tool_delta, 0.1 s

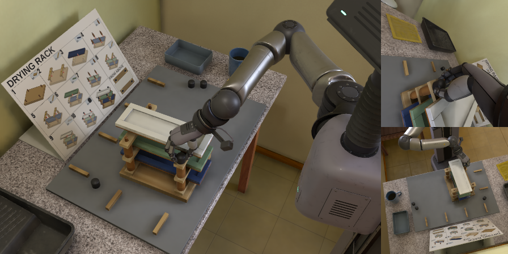R -14 866 653, -6 100 -2, -99 -6 -10, 16, tips 14 24 104, 19 54 106, 5 52 105, -9 36 46. Base. Camera 1055, 1 75 66, 100 -1 0

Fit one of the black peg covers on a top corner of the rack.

R500499503500500500487t501500500i500500501m500499500r500500500 B500500500
